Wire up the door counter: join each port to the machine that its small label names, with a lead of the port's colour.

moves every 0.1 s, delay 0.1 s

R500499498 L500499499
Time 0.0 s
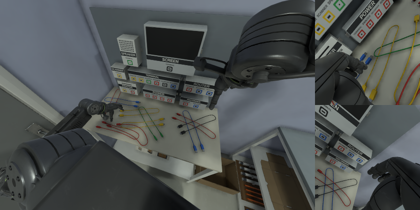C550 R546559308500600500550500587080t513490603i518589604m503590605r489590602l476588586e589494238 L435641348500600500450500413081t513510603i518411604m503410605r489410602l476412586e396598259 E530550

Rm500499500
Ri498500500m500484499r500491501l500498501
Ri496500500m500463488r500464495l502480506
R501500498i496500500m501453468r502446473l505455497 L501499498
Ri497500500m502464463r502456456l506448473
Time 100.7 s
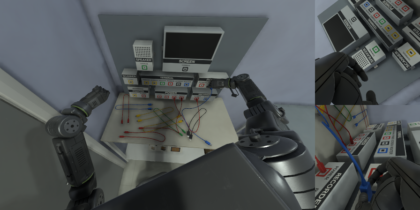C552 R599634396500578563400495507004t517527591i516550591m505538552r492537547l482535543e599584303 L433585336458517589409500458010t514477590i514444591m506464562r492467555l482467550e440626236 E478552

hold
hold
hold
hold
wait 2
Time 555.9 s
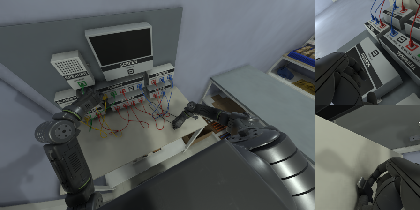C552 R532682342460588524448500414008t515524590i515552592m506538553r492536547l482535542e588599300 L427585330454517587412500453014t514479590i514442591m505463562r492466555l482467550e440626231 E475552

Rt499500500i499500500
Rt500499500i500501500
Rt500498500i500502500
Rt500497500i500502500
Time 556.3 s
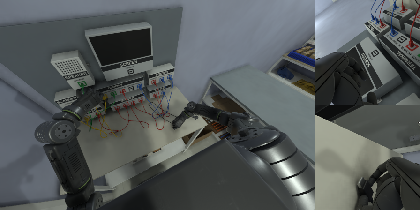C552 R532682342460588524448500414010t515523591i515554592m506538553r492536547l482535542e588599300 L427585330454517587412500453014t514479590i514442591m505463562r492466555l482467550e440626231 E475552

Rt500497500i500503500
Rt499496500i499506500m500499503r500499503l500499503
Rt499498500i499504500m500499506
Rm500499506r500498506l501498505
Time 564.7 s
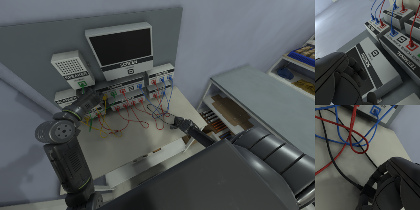C552 R533679341483599502501499600008t516524591i515552592m506538553r492535547l482535543e588616262 L427585331454517587412500453014t514479590i514442591m505463562r492466555l482467550e440626231 E475552

R500501497503471487500i502491496
R500501498504472487500
R500502498505472486500i501492496
R500502498506474485500
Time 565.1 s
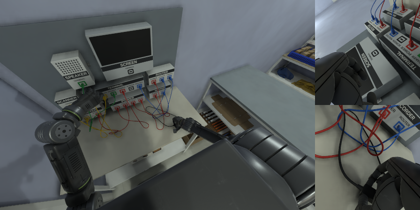C552 R533680340498600501466498594008t516524591i516552592m506538553r492536547l482535543e595610271 L427585331454517587412500453014t514479590i514442591m505463562r492466555l482467550e440626231 E475552

R499505497509479482500
R499508497512486479500
R498507497515492477500
R498505497517497475500e478521487
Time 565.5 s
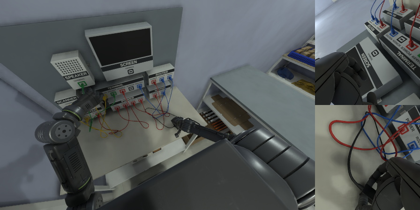C552 R534681340517598513442500582008t516524591i515552592m506538553r492536547l482535543e595608275 L427585331454517587412500453014t514479590i514442591m505463562r492466555l482467550e440626231 E475552

R498502498519499474500
R499502498519500475500
R499502498518501477500
R499502498515501480500
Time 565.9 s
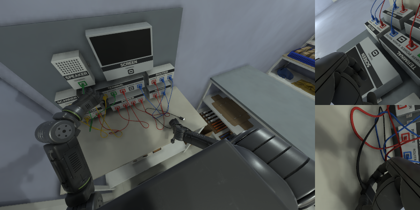C552 R535682341544583533439500580008t515524590i515552592m506538553r492536547l482535543e588615271 L427585331454517587412500453014t514479590i514442591m505463562r492466555l482467550e441626232 E475552

R500501499510501487500
hold
hold
hold
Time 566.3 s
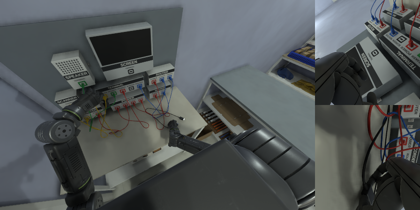C552 R535682341558568544440500580008t515524590i515552592m506538553r492536547l482535543e582619268 L427585331454517587412500453014t514479590i514442591m505463562r492466555l482467550e441626232 E475552

R501501499500500500500
R501499499t501509496i502489494r500500501
R500488499t502517491i504482489m500500501l500500501
R498474499500498501500t503526484i506475481
R490463497499491501500t503526483i506475480
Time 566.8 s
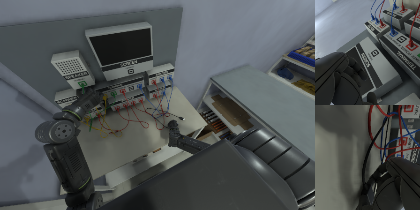C552 R535681341559568544440501580008t515524590i515552592m506538553r492536547l482535543e582619268 L427585331454517587412500453014t514479590i514442591m505463562r492466555l482467550e441626231 E475552

R482459495498483501500t503527482
R474457494498476501500i506474480m500500499r500501499l500500499e526479519
R470456495497472502500
R467456495497470502500
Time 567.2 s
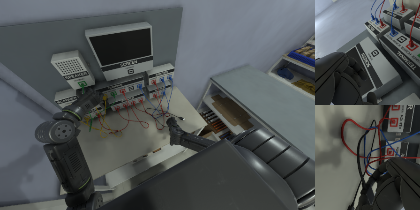C552 R529667340550570552427501569008t515525591i515552592m506538554r492536548l482535543e589614271 L427585331454517587412500453014t514479590i514442591m505463562r492466555l482467550e441626231 E475552

R467456495497469502500
R466456495497469502500
R465456497496470503500
R461459503496470502500
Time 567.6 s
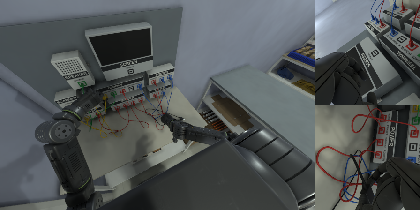C552 R517652339527572563407501538007t515525591i515553593m506538553r492536547l482535543e597605281 L427585331454517587412500453014t514479590i514442591m505463562r492466555l482467550e440626231 E475552

R457463509497471502500
R452469517498473501500
R450473522498476501500
R448477526499478501500
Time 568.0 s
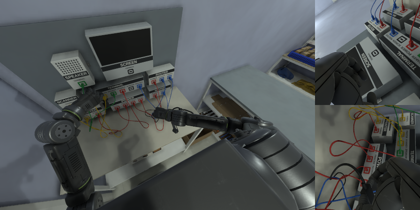C552 R502639342503575566400501504007t515525591i515553593m506538553r492536547l482535543e595597295 L427585331454517587412500453014t514479590i514442591m505463562r492466555l482467550e440626231 E475552

R448479528499479501500
R447480529499480501500
R448481530499480501500
R449484533499482500500
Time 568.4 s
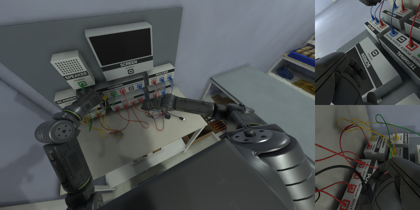C552 R483632351486576564402501478007t515525591i515553593m506538553r492536547l482535543e583594309 L427585330454517587412500453014t514479590i514442591m505463562r492466555l482467550e441626231 E475552

R452487538498485500500
R458494544497490500500
R465499547497494500500
R473503542497498499500
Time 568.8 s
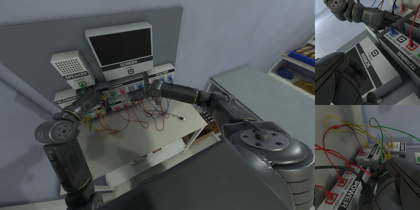C552 R467629364475578558408501460007t515525591i515553593m506538553r492536547l482535543e566589321 L427585330454517587412500453014t514479590i514442591m505463562r492466555l482467550e441626231 E475552

R481503534
R489502520
hold
R499499502500500500500
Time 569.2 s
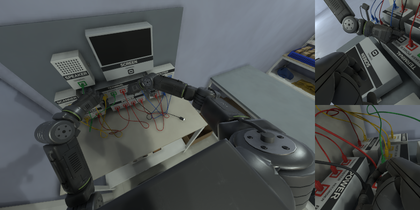C552 R459630376475580555409500458007t515525591i515553593m506538553r492536547l482535543e553588324 L428585330454518587412500453014t514479590i514442591m505463562r492466555l482467550e441626231 E475552

R500499499
hold
hold
R497499500497501499500
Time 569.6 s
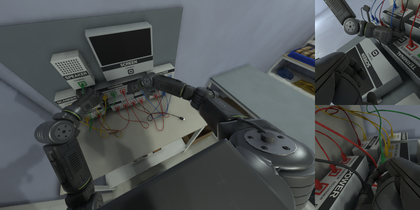C552 R458630377475580555409500458007t515525591i515553593m506538553r492536547l482535543e552587325 L427585330454517587412500453014t514479590i514442591m505463562r492466555l482467550e441626231 E475552

R495498501495501498500
R494497502494500497500
R495497501495500498500
R496498501
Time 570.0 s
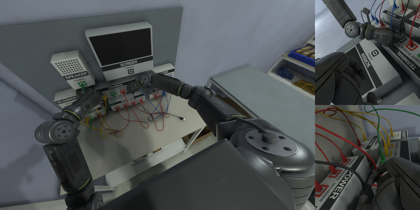C552 R457630378477583550409500458007t515525591i515553593m506538553r492536547l482535543e549587325 L427585330454517587412500453014t514479590i514442591m505463562r492466555l482467550e441626231 E475552

R498499502t502526482i506474478
R499499503
R500499502
R501499502
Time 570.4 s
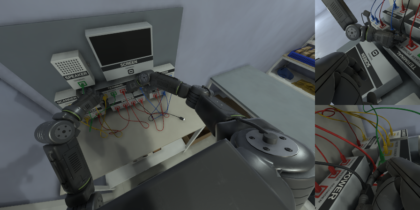C552 R456630379477584549409500458007t515525591i515553592m506538553r492536547l482535543e546586326 L427585330454517587412500453014t514479590i514442591m505463562r492466555l482467550e441626231 E475552

R502499502
R503499503
R504499503
R504499504
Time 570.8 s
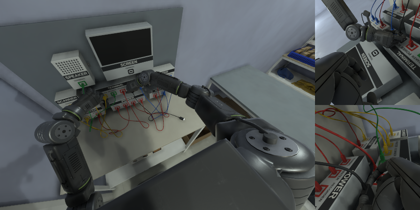C552 R457630379477584549409500458007t514525591i515553592m506538553r492536547l482535543e546586326 L427585330454517587412500453014t514479590i514442591m505463562r492466555l482467550e441626231 E475552

hold
hold
hold
R499499500501500499500
R498499500501499499500
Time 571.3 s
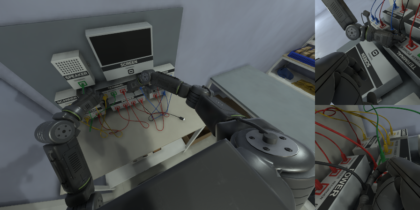C552 R458630380477584549409500458007t514525591i515553592m506538553r492536547l482535543e546586326 L427585330454517587412500453014t514479590i514442591m505463562r492466555l482467550e441626231 E475552

R497499500
R497499501
R497499502502500500500
R498498502504500501500
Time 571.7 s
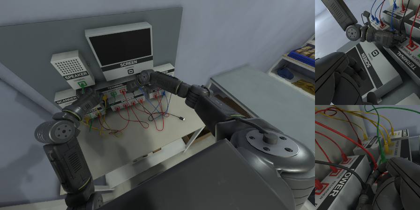C552 R457630380478584549410501457007t515525591i515553592m506538553r492536547l482535543e545586326 L427585330454517587412500453014t514479590i514442591m505463562r492466555l482467550e441626231 E475552

hold
R500499501503500501500
R500499501
hold
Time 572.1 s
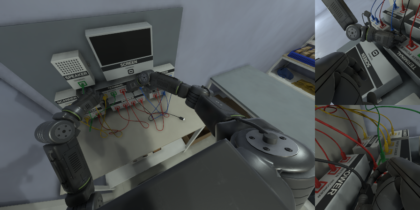C552 R456630381477582552410502457007t516525591i515552592m506538553r492536547l482535543e545586326 L427585331454517587412500453014t514479590i514442591m505463562r492466555l482467550e441626231 E475552

hold
hold
hold
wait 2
R499499502
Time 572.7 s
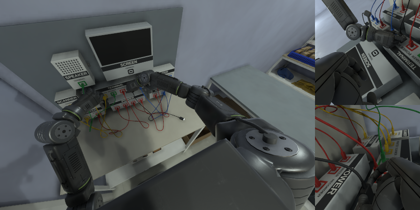C552 R456630381477582552410502457007t516525591i515552592m506538553r492536547l482535543e546586326 L427585330454517587412500453014t514479590i514442591m505463562r492466555l482467550e441626231 E475552

R498499503
R498498504
R498498505
R498499506
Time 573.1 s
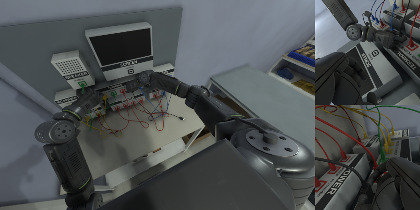C552 R456630381477582552410502457007t516525591i515552592m506538553r492536547l482535543e545586326 L427585331454517587412500453014t514479590i514442591m505463562r492466555l482467550e440626232 E475552

R498499506
R498500505
hold
hold
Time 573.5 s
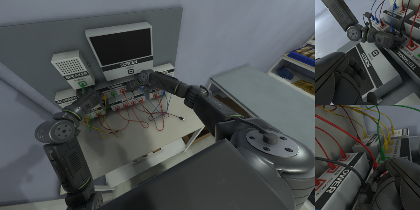C552 R456630382477582552410502457007t517525591i515552592m506538553r492536547l482535543e544586326 L427585331454517587412500453014t514479590i514442591m505463562r492466555l482467550e441626232 E475552

hold
R499499504501500501500
R498499504502500502500
R498499505
R498499506502501501500
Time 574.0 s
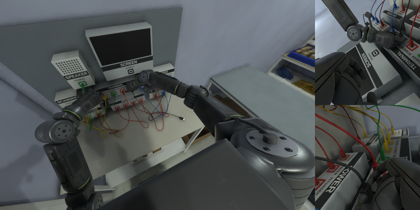C552 R455630383476581553410501457007t517525591i515552592m506538553r492536547l482535543e543586326 L427585331454517587412500453014t514479590i514442591m505463562r492466555l482467550e440626232 E475552

hold
hold
Ri505474480
R498500505500500500500
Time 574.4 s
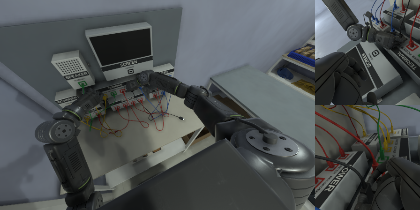C552 R455630383476580554410501457007t517525591i516552592m506538553r492536547l482535543e543586327 L427584331454517587412500453014t514479590i514442591m505463562r492466555l482467550e440626232 E475552

hold
hold
R499500502
R500500499
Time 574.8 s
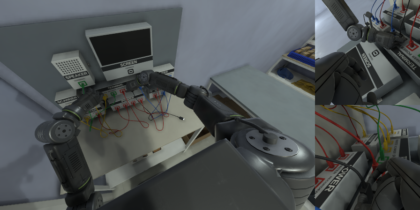C552 R455630383475580554410501457007t517525591i516552592m506538553r492536547l482535543e543586327 L427584331454517587412500453014t514479590i514442591m505463562r492466555l482467550e440626232 E475552

R500500498
R500500497
hold
hold
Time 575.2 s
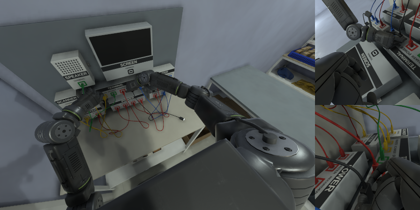C552 R456630382476580554410501457007t517525591i515552592m506538553r492536547l482535543e545586325 L427585331454518587412500453014t514479590i514442591m505463562r492466555l482467550e441626231 E475552

R500499498t500526481
hold
R500499498
Rt500521487i504478486
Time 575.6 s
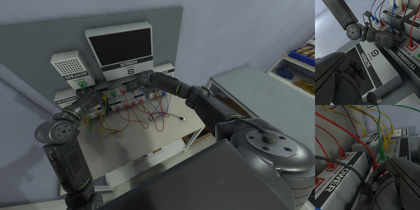C552 R456630382476580554410501457007t516525591i515552592m506538553r492536547l482535543e546586325 L427585330454517587412500453014t514479590i514442591m505463562r492466555l482467550e441626231 E475552

Rt499508496i501492496
Rt500499500i500501500
Rt500498500
Rt501497500i500502500
Rt500497500i500502500
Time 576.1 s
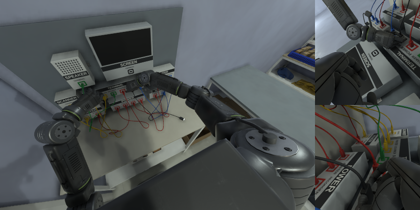C552 R456630382476580554410501457009t516524591i515554593m506538553r492536547l482535543e546586325 L427585330454517587412500453014t514479590i514442591m505463562r492466555l482467550e441626231 E475552

Rt499495499i499506499m500500501r500499501l500500501
Rt498495499m500499505r500500503
Rt498498499m500500505r500499504l500499503
Rt499500500m500500505r500497504l501498505
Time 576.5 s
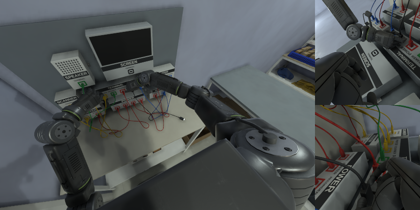C552 R456630382476580554410501457017t515519591i514558592m506537554r492536548l481535543e546586325 L427585330454517587412500453014t514479590i514442591m505463562r492466555l482467550e441626231 E475552

Rm500500505r500498505
Rl500500502
R501498498m500500503l500500501
R503491493r500500502l500500502
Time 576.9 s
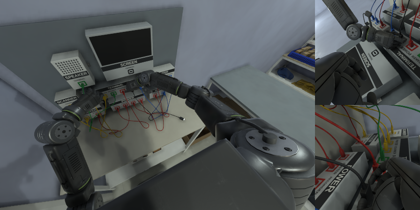C552 R456630382476580554410501457017t514518591i514560592m506537561r492534554l482533548e546586325 L427585330454517587412500453014t514479590i514442591m505463562r492466555l482467550e441626231 E475552

R506482486
R511476475
R517476465
R526486455502500502500e548498494
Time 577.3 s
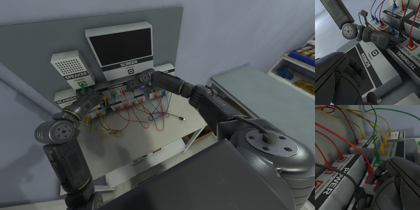C552 R458625378476580555409502458017t514518591i514560592m506537562r492534556l482533550e551585325 L428585330454517587412500453014t514479590i514442591m505463562r492466555l482467550e441626231 E475552

R534497450503502503500
R539510452501507505500
R539518459497514505500
R535522469492521506500
